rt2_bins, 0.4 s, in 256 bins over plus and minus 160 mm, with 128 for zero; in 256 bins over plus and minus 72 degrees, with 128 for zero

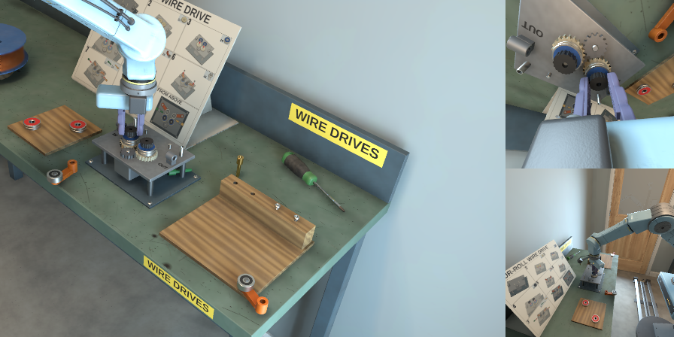R 634 82 95, -2 0 -100, -73 68 2, 24. Base. Camera -2 -619 707, 68 44 -59, 62 -77 14

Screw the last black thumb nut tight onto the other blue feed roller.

0 127 127 128 128 128 120 255 128 128 128
